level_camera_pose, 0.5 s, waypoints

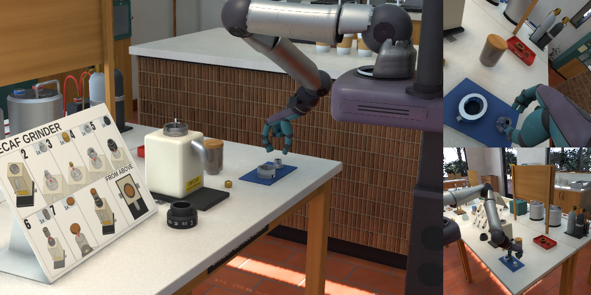R 169 612 1940, 0 100 0, -83 0 55, 34, tips 15 23 124, 24 71 125, 6 72 125, -10 40 66, -22 39 60. Base. Camera 675, 0 30 95, 100 -1 0
R542653735500600500417500555034t500500500i500500500m500500500r500500500l500500500 B500500500

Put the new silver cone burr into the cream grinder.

R543654735500600500416500555034
